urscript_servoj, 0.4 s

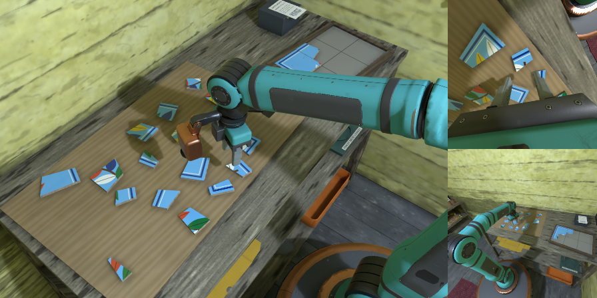R joints -13 -13 120 -1 73 -58, 503 96 84, 0 -1 -100, -94 34 0, 45. Camera 51 563 856, 47 -46 -76, -70 -72 0
servoj([-0.2191, -0.2207, 2.0962, -0.0102, 1.2656, -1.0065])
rq_move(151)

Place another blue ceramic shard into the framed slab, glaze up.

servoj([-0.3581, -0.2127, 2.1386, 0.0042, 1.2113, -0.8226])
